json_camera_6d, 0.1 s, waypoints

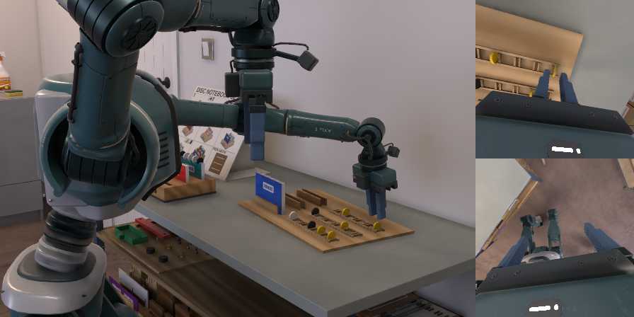R 26 -23 988, 0 97 23, 6 23 -97, 110. L 346 133 1535, 15 94 32, 47 22 -85, 20. Base. Camera 546, 0 -97 -23
{"right": {"position": [0.026, -0.023, 0.988], "rotation": [0.998, -0.019, 0.061, 0.063, 0.233, -0.970], "gripper": 0.110}, "left": {"position": [0.346, 0.133, 1.535], "rotation": [0.868, -0.278, 0.411, 0.474, 0.220, -0.852], "gripper": 0.020}, "base": [0.000, 0.000, 0.000]}

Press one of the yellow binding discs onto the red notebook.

{"right": {"position": [0.026, -0.023, 0.988], "rotation": [0.998, -0.019, 0.061, 0.064, 0.234, -0.970], "gripper": 0.110}, "left": {"position": [0.345, 0.136, 1.537], "rotation": [0.868, -0.281, 0.409, 0.473, 0.218, -0.854], "gripper": 0.020}, "base": [0.000, 0.000, 0.000]}
